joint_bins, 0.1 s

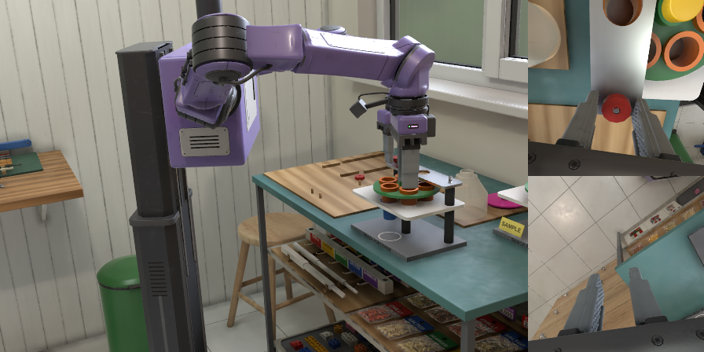R joints 156 62 23 111 -39 -93 54, 455 -355 266, 0 0 -100, -6 100 0, 32. L joints 98 35 77 102 -56 -96 -153, 483 101 176, 0 0 -100, -93 -38 0, 41. Torso joints 723. Base. Camera 324 -1486 634, -11 95 -30, 99 10 -7

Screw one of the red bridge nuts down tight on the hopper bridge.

128 128 128 128 128 128 128 86 133 126 122 127 130 133 166 110 128 128 128 128
